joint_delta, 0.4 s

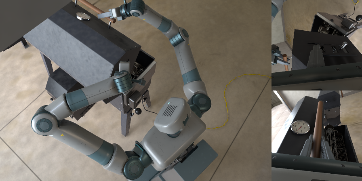R joints 95 33 -53 86 -112 75 52, 814 -153 1473, 76 40 -52, 17 -88 -44, 27. L joints 123 26 -71 128 -87 78 -22, 450 -42 1436, 52 -47 -71, -52 49 -70, 0. Torso joints 824. Camera -15 304 2349, 33 -30 -90, -64 -76 2

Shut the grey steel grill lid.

R448574496512504467400473 L470464486471423467490500
